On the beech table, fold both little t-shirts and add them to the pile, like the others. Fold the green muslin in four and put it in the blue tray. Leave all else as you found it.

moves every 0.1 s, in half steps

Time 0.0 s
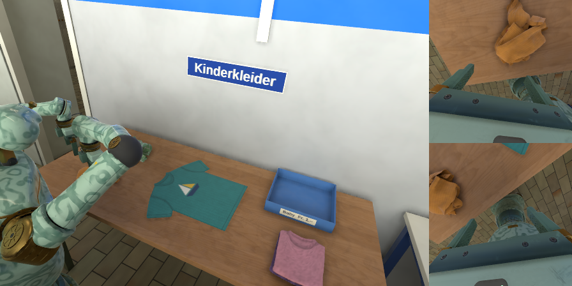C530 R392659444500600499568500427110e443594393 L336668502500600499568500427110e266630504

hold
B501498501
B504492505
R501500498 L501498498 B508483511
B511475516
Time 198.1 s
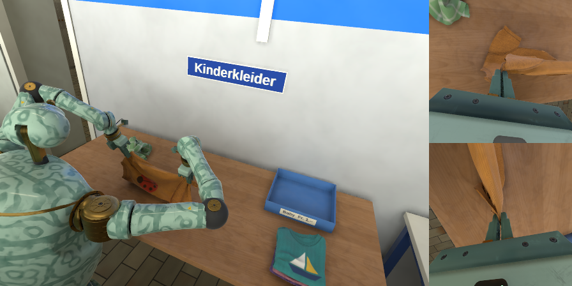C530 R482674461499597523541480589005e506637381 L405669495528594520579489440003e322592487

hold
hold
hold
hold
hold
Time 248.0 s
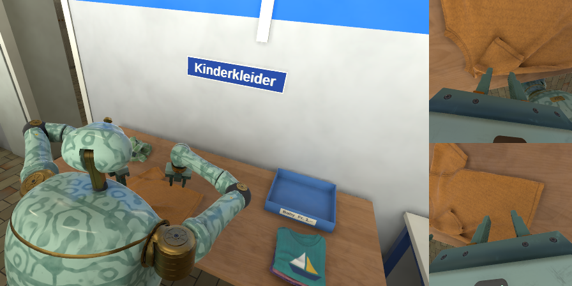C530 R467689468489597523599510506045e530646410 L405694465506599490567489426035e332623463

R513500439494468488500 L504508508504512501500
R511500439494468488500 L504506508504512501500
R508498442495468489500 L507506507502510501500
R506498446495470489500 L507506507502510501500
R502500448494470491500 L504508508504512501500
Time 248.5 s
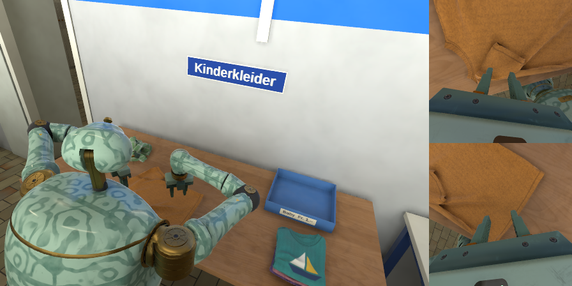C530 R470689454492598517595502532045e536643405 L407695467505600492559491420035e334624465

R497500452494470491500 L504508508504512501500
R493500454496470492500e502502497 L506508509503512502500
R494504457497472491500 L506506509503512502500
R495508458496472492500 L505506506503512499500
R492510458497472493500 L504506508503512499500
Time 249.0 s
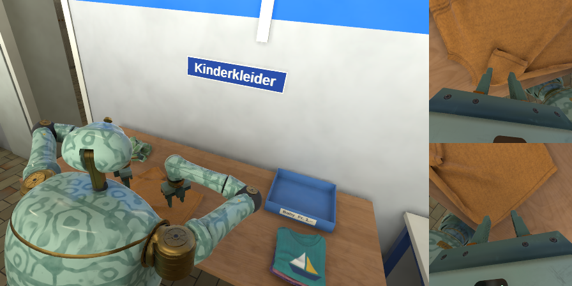C530 R469690440497599512581496559045e537643404 L408698469503600495549494413035e337624466

R491512460497472493500 L506506509503512502500
R492516463497474493500 L507508507503512502500
R493520464497474493500 L505508506503512499500
R492522465497474493500 L504506508503512499500
R490522466497474493500 L506506509504512501500
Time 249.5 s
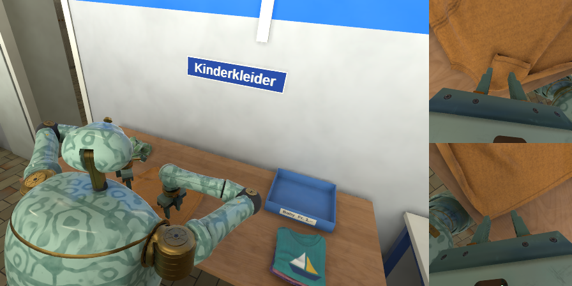C530 R467694431500599510565493576045e537646404 L409700472502600496539496408035e340626468

R491526467497474493500e489524505 L506508509504512501500
R490526469497474493500 L504508508503512502500
R489526470497476493500 L504506508502510501500
R489526473498478496500 L505506506503510499500
R494516484498486499500
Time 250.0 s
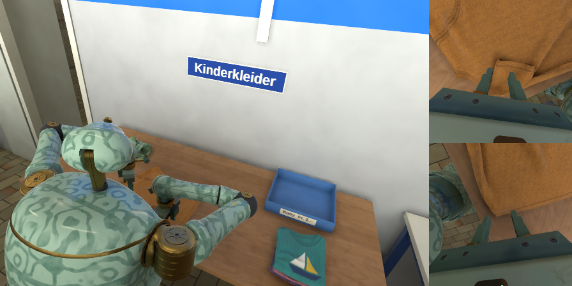C530 R464702422503600508543491590045e534652405 L411702474500600499528499404035e342627469

L502500501502502501500
hold
hold
hold
hold
R498520496500500500493 L496518499
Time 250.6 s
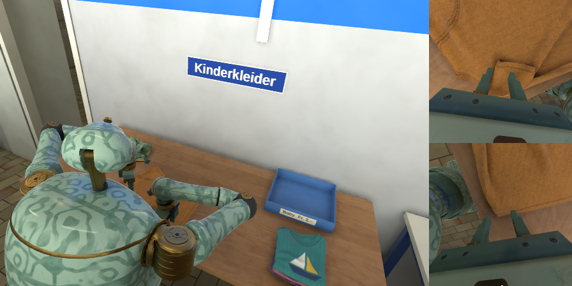C530 R464702422503600508541492591045e534652405 L411702475500600500528500404035e342627469

R495540494 L492538502
R495544497 L491542503
R497538498e492540490 L493534500
R498534499 L497526498
R498528499 L500520500
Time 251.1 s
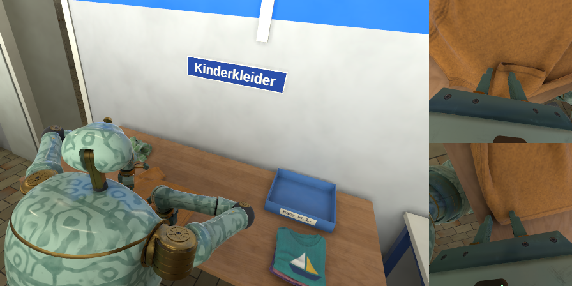C530 R463713421503600507541492591038e533662403 L410712475500600500528500404035e342632470

R500516500 L500512500
hold
hold
hold
hold
R502502501501500498492 L501498498500500500492
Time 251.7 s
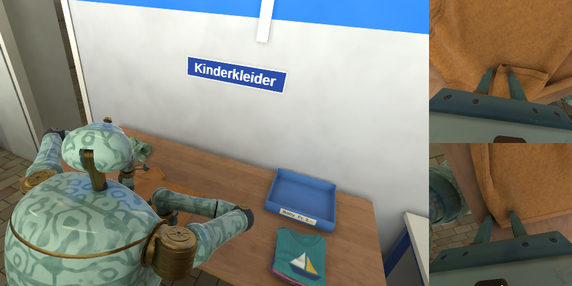C530 R463715421503600508541492591038e533664402 L410714475500600500528500404035e342633470

R504502505 L501498496
R506502509500500500492 L502498494500500500492
R504502508500500500492 L502500494
R502500504500500500492 L501500496500500500492
R502500501500500500492
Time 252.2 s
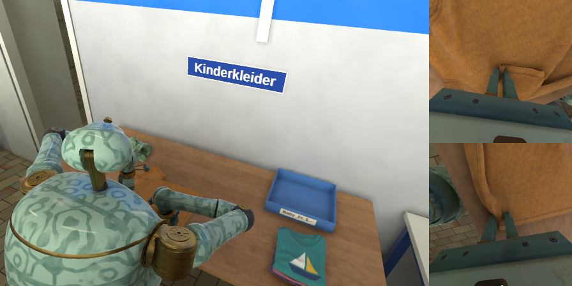C530 R464715422504600508540491591018e533664402 L410713474500600500528500404011e343633470

R500502500500502500492 L501498498500500500496
R498502499500500500494
R499502497500500500496 L500500500500500500497
R501502498500500500497
hold
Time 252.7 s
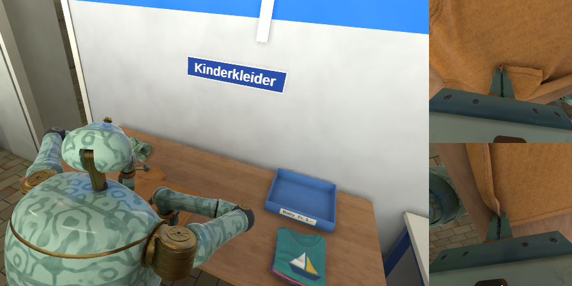C530 R464715423503600509541491591004e533664402 L410713474500600500528500404003e343633470

hold
hold
R498502499498500499497
R500496500497500501500 L500490500
R502482501 L499474504500496500500
R503472502496502502500 L502466508500492500500
